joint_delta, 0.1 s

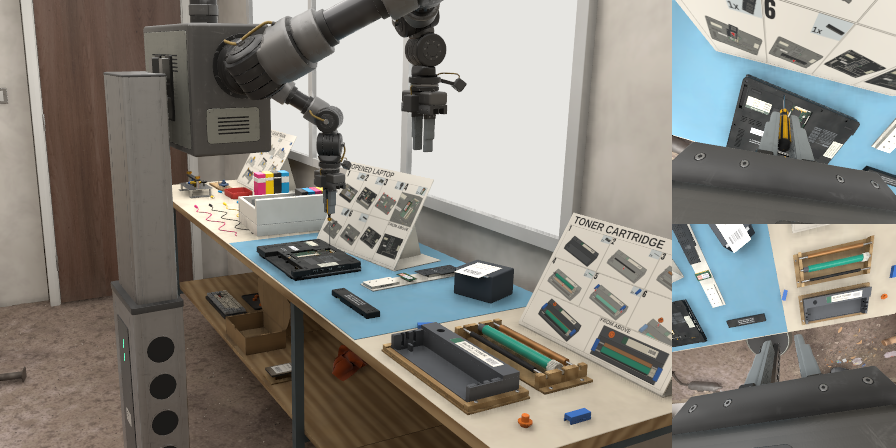R joints 128 40 -123 123 -69 20 -12, 448 -291 1242, 0 0 -100, -1 -100 0, 30. L joints 83 36 -118 73 -58 3 -43, 565 366 953, 0 1 -100, 12 -99 -1, 14. Torso joints 932. Base. Camera -498 -1609 1457, 47 85 -24, 88 -48 0

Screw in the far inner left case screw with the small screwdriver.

R499499500498500501499500 L504501482507520502418486 B500500500
